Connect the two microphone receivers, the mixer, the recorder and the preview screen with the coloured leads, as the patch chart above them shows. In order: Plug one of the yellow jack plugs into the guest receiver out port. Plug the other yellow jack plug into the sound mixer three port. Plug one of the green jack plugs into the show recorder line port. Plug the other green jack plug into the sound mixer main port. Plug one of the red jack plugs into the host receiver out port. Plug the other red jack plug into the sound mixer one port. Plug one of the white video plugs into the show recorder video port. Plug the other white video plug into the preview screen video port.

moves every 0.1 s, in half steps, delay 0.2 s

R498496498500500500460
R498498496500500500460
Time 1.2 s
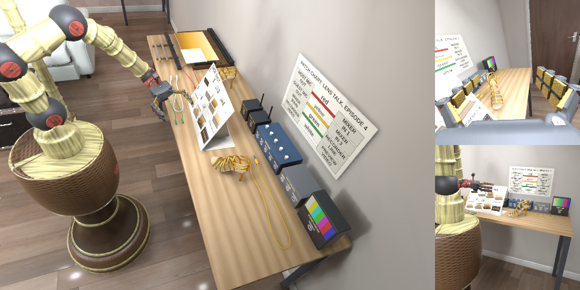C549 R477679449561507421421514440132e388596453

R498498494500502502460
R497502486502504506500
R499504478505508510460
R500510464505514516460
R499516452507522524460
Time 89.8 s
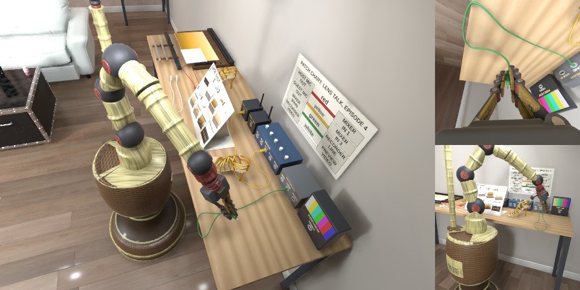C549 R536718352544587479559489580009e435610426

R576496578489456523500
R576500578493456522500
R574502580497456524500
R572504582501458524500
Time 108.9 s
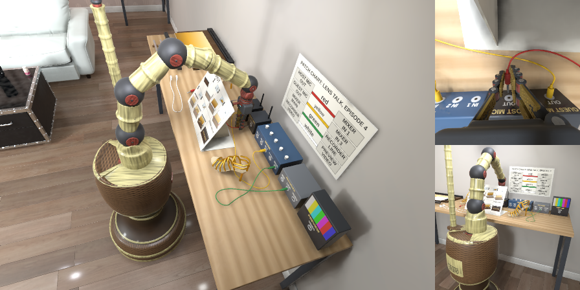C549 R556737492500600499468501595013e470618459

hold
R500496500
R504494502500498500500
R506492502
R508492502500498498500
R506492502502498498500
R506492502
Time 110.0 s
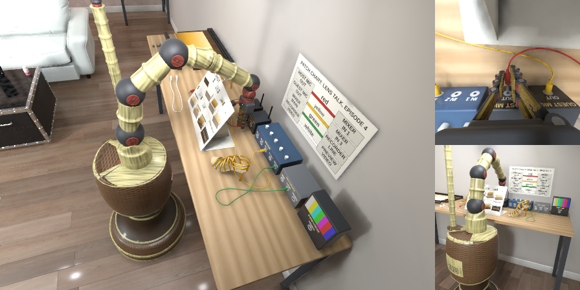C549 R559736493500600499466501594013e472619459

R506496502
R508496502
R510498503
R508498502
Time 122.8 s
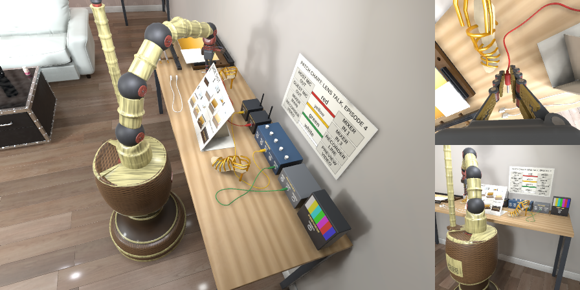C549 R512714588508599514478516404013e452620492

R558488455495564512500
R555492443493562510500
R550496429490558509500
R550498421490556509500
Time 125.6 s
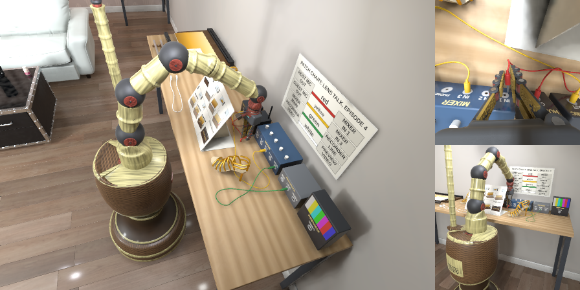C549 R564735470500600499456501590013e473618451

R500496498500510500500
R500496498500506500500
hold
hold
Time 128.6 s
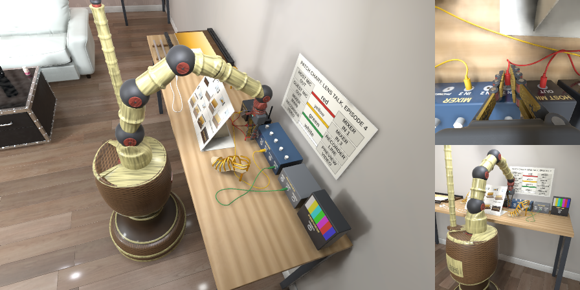C549 R571736472499600499467501594013e479621452

R520496507
R518496505
hold
hold
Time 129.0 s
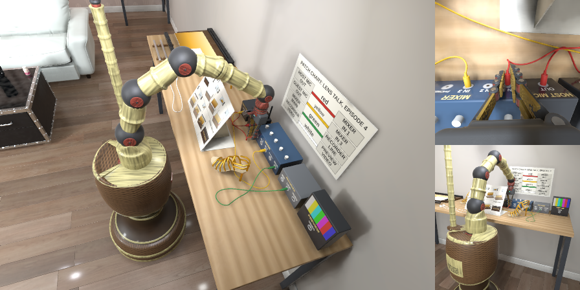C549 R573736473499600499467501594013e481623453

R504496500
R500496500
R496496498
R494496496
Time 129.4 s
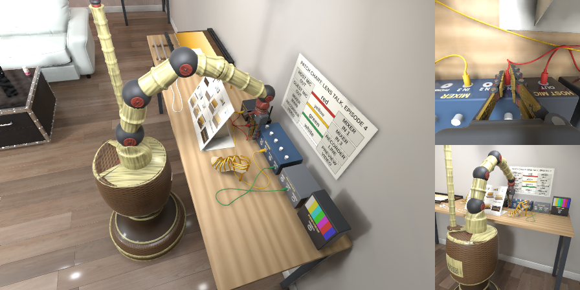C549 R573736473499600499467501594013e482623453

hold
hold
R494496498500500500521
hold
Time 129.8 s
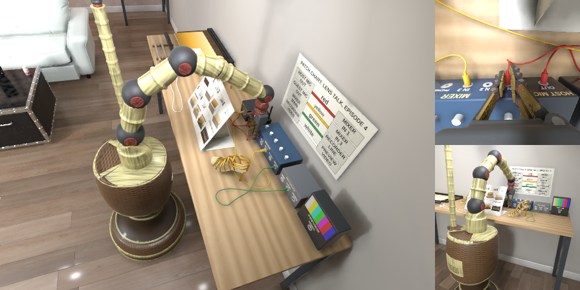C549 R573736473500600499467501594013e480622453

hold
hold
hold
hold
hold
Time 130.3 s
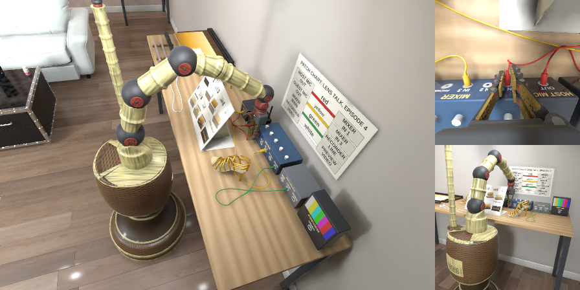C549 R572736473500600499467501594022e480622453

hold
R498494496
R498490496
R496480498
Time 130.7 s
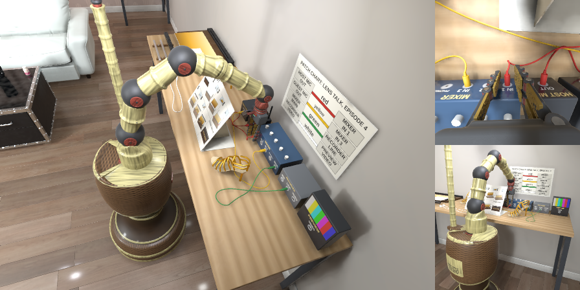C549 R573736473500600499467501594034e480622453

R496468500500500498500
R492450504502500496500
R487430511503498490500
R475408519505496484500
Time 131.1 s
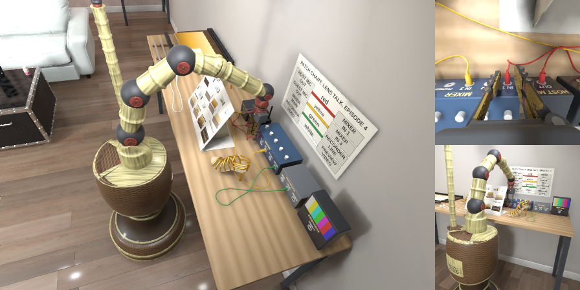C549 R572733473501600499467501594034e479621452

R462392530507494478500
R448382545509492474500
R439378557513488471500
R428380570514482469500
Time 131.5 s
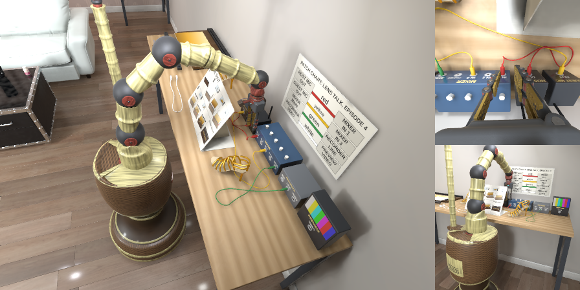C549 R568716478512599502465502594034e464612450

R420382576514478467500
R414386583514474467500
R412392587514472469500
R410410587516470471500
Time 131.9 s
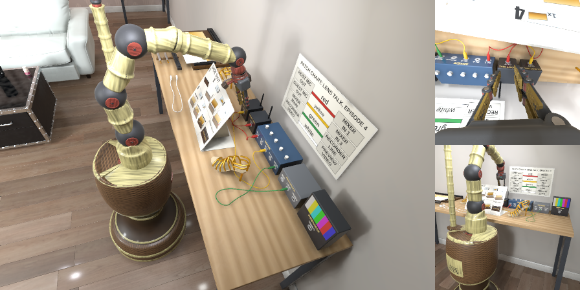C549 R551688494536592515453504588034e429602443

R410430587516470471500
R410450587517470473500
R413470589517470475500
R413486589515468481500
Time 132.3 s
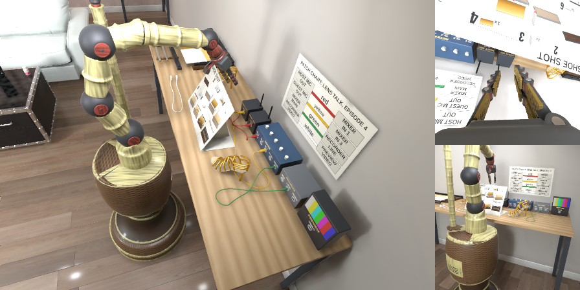C549 R535673510549581531439508579034e414602435

R413496591511468485500
R415498591509470489500
R415500591506470494500
R415498591502468496500e522506499
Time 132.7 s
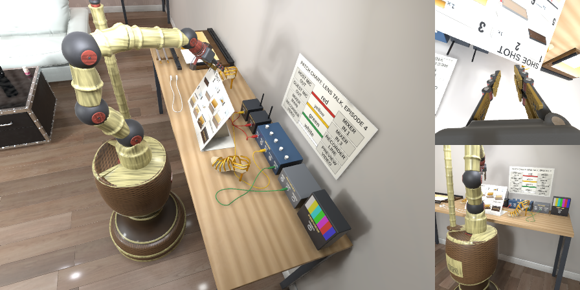C549 R515669532553569550423512563034e406604424

R413498593500468498500
R413502593498468500500
R413504595496470500500
R415516595490470501500
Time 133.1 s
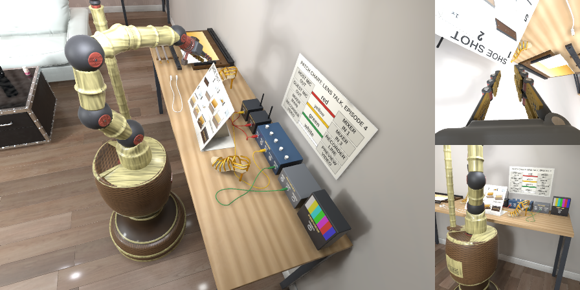C549 R500669549545567560414515548034e410605424

R415532595484470503500
R415550597478470505500
R415572597472470507500
R417588597468470508500
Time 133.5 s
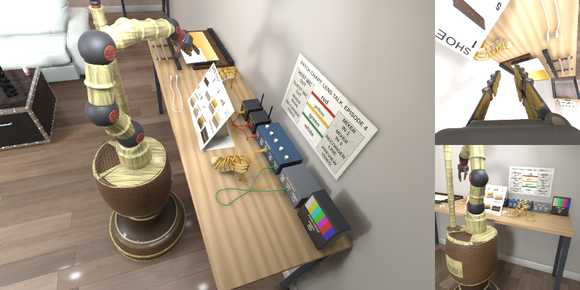C549 R483672568532571562406518529034e417604433

R419602594466468508500
R423610588464470508500
R432614578462472508500
R443612565462476506500
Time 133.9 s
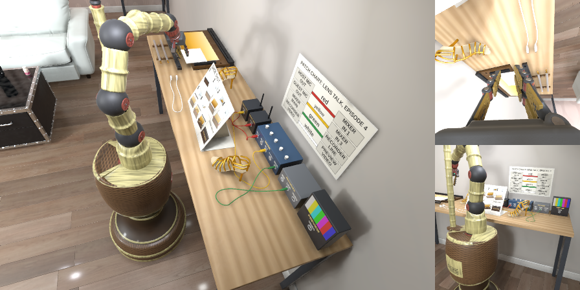C549 R467689589517585550402517505034e426605458

R457612550464480506500
R468604538464484508500
R481592523466488508500
R489576515470492506500
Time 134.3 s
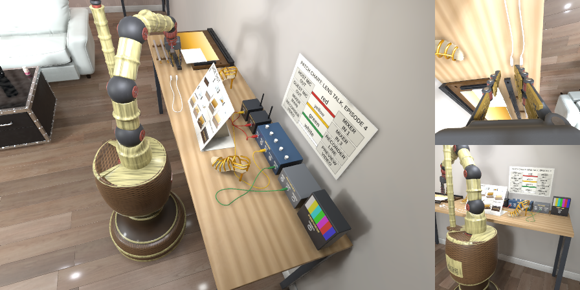C549 R455713604506596526402511485034e430615488

R494556506478496505500
R496534502486498503500
R500518496492500502500
R500506498496500500500
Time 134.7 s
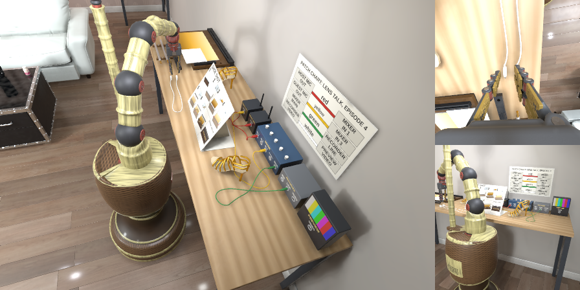C549 R453731608500600503403501477034e433629509

hold
R498498500
hold
hold
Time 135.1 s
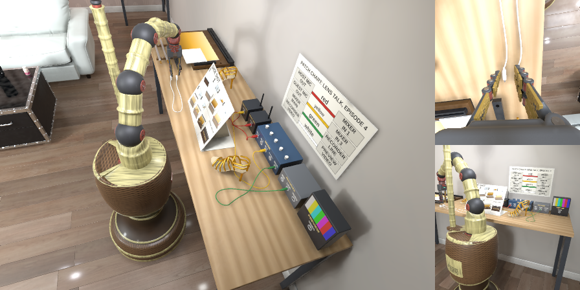C549 R453733608500600500403500477034e434630510

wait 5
R509510510
R517524519
R517534515
R508532506
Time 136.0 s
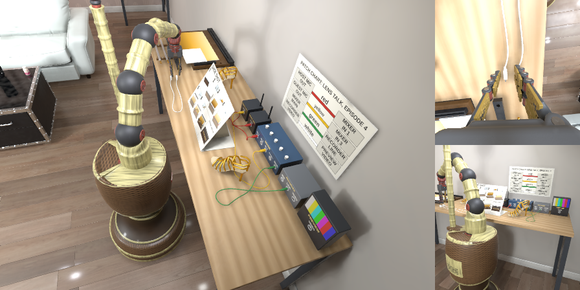C549 R454735610500600500403500477034e434631511

R502520498
R504506496
R508494500
R512490501
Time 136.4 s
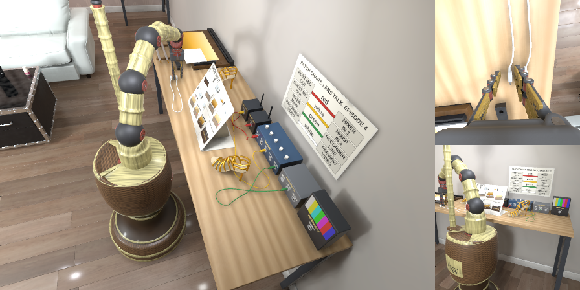C549 R456741611500600500403500477034e436635515

R512486503
R512488501
R512490501
R514492499
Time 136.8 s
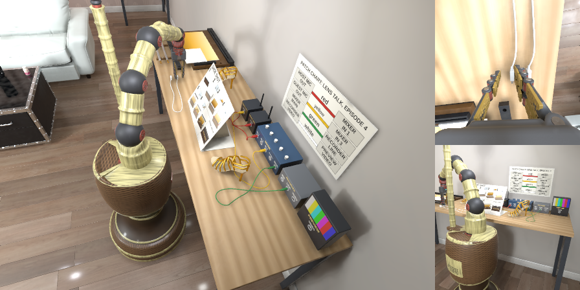C549 R459739612500600500403500477034e437635515

R514496501
R512498501
R508502502
R506502500
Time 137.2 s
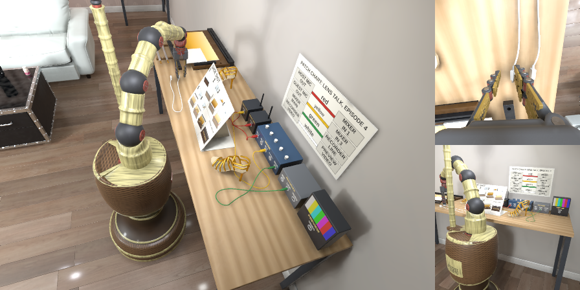C549 R462739613500600500403500477034e439636516

R496498496
R484490493
R468482492
R460476492500502500500
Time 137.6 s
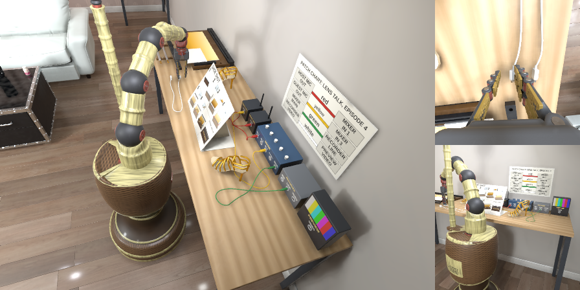C549 R462739613500600500403500477034e438636516

R458482492
R458494492
R458500492
R460498492500502500500
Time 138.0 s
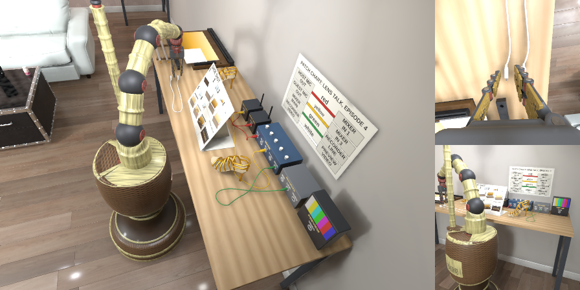C549 R454737612500600500403500478034e435633514

R474502493
R488508495
R500508498
hold
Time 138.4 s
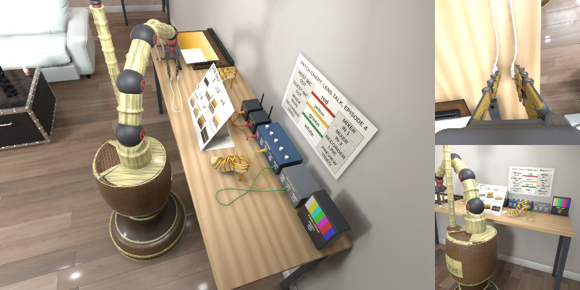C549 R448738611500600500402500479034e432632513

R502498498
R502498498
R506498500
R510498499
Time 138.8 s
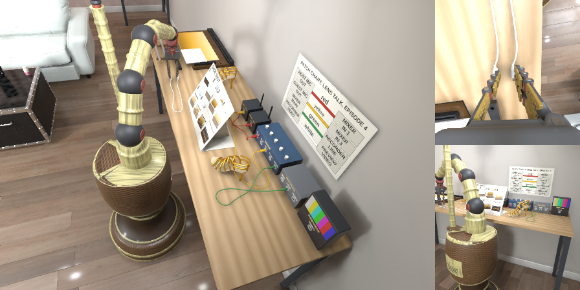C549 R449739611500600500402500479034e432633514

R512498499
R510500499
R508502500
R506502500
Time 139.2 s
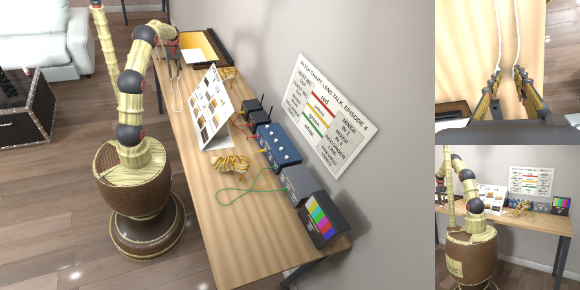C549 R451738612500600500402500479034e433633514

R504504500
R502506498
R500508498
R498508496
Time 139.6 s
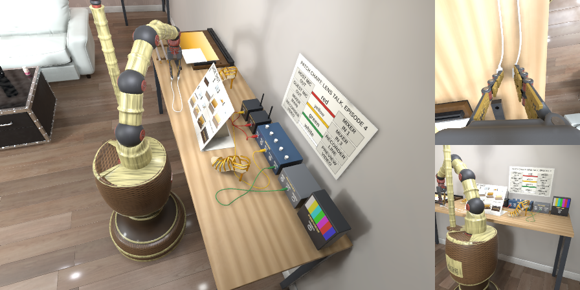C549 R452738612500600500402500479033e434634515

R490502495
R486496495
R498496496
R516498497500498500500
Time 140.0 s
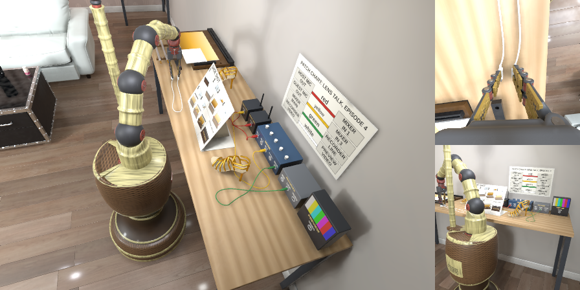C549 R452738612500600500402500479034e434634515

R526498499
R528498499500498500500
R526498499
R524496501
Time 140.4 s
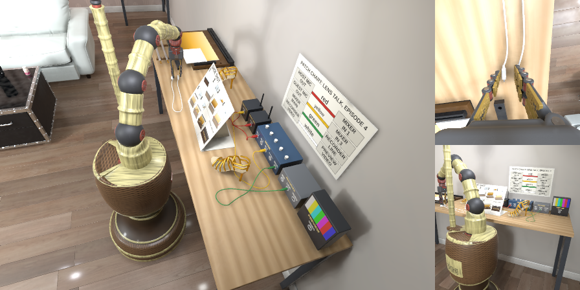C549 R456739612500600500403500477034e436634515

R516496499
hold
hold
hold
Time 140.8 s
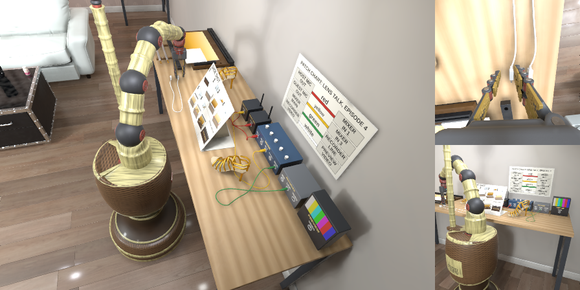C549 R460739612500600500403500477034e437635515

R491492490500502500492
R487492487500506500500
R489500489
R494512492
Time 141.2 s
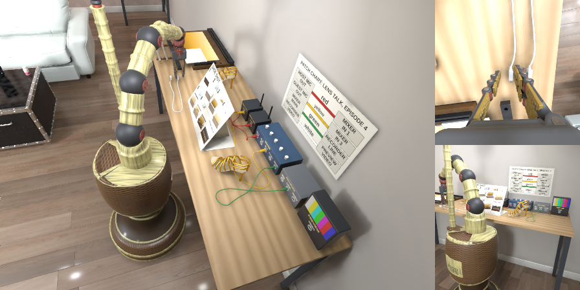C549 R459738611500600500402500479034e437634514

R498514498
R498508498
R498500498
hold
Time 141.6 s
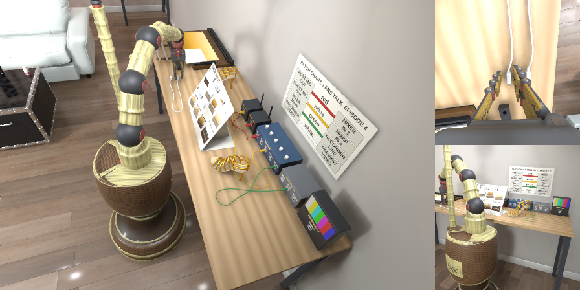C549 R458741611500600500402500480026e437634514

hold
R500498498500500500474
hold
hold
R498494498
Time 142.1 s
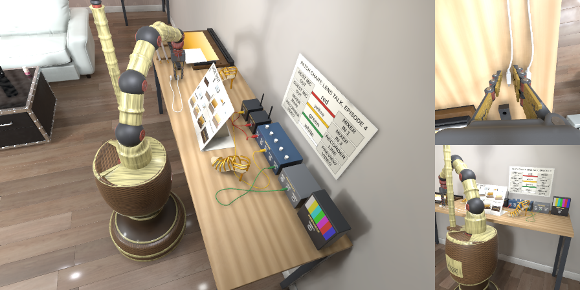C549 R458741610500600500402500480026e437635515

hold
hold
hold
hold
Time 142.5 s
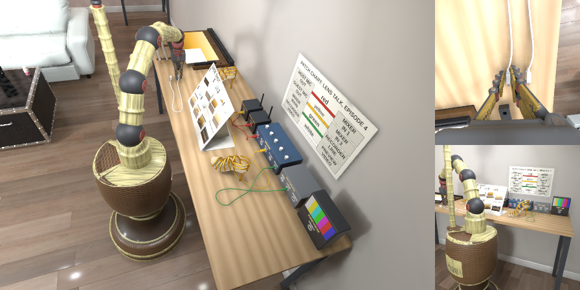C549 R458741611500600500402500480011e437635515

hold
hold
hold
R498492498
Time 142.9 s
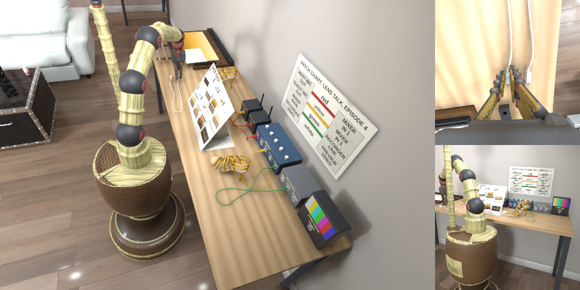C549 R458741611500600500402500480010e437635515

R500486496
R500474496
R500460494500502500500
R500442492500504500500
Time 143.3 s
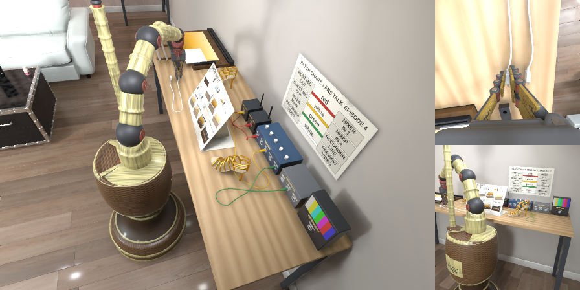C549 R458740610500600500402500480010e437634514

R501422488500506500500
R503404484502508498500
R505388476504510498500
R506380464506514498500
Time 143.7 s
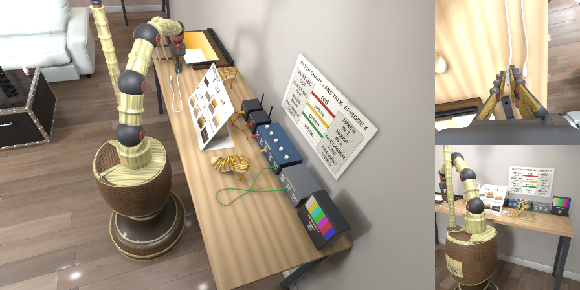C549 R459727609500600500401500483010e436630511

R507380448510518497500
R506384434514522495500
R506392418518528493500
R507402405522532493500
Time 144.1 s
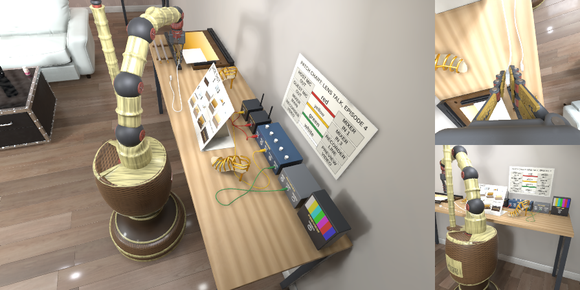C549 R461701599503600508400503496010e433615492

R510416395526534495500
R510426389528536497500
R510434385526538499500
R512442383526538501500
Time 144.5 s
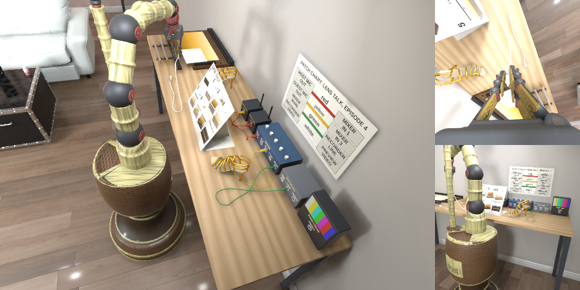C549 R462685580510597523402506518010e428606469

R516450379524538503500
R517456375520538505500
R517462375514538507500
R519468375511538509500
